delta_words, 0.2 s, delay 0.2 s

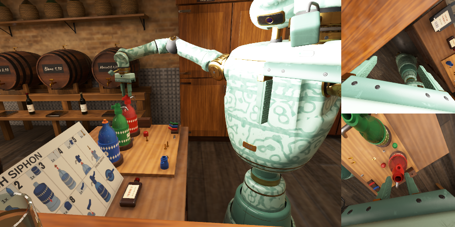R -265 258 1123, 0 100 0, -88 0 47, 35. L 190 122 273, 0 100 0, -56 0 83, 110. Base. Camera 531, -1 33 95, 100 4 0

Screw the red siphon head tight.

R right 0 ccw 51 L right 0
